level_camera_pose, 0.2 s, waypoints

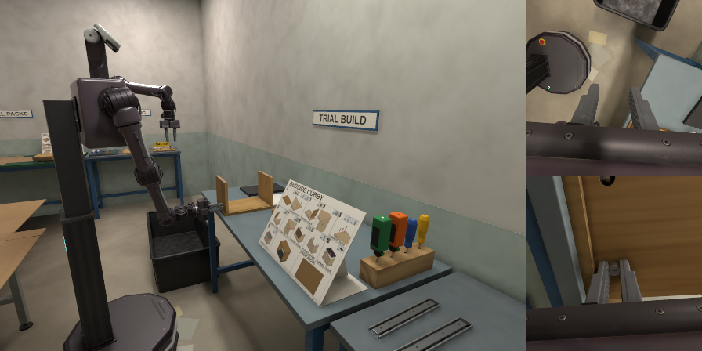R -232 516 1366, 91 0 41, -1 -100 2, 12. L -573 189 1676, 0 100 0, 77 0 63, 36. Base. Camera 556, 0 24 97, 100 0 0
R442629591591500541499400502012 L357547669500600500577500563036 B500500500

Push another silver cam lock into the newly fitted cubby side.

R442629592591500541500400502025
